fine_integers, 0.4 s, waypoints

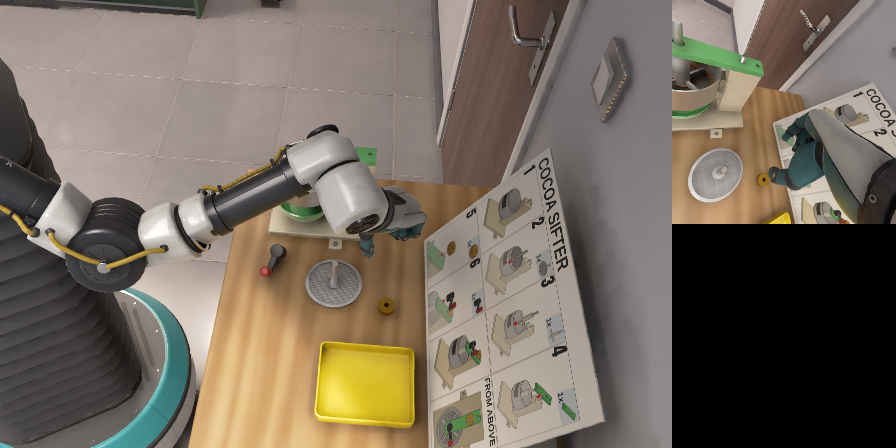R 591 -412 145, 1 0 -100, 93 36 0, 29, tips 15 16 124, 15 77 125, 7 44 74, -10 40 65, -22 40 58. Base. Camera 244 -880 924, 30 53 -79, 90 -44 4
59119,-41242,14529,17681,25887,-14,2943,1484,1609,12430,1501,7743,12531,656,4361,7365,-976,4036,6520,-2188,3964,5774,0,0,0

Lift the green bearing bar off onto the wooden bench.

59676,-29158,20777,10557,29533,-33,2942,1490,1619,12432,1497,7817,12536,660,4369,7360,-979,4037,6535,-2070,3868,5999,7,10,-1
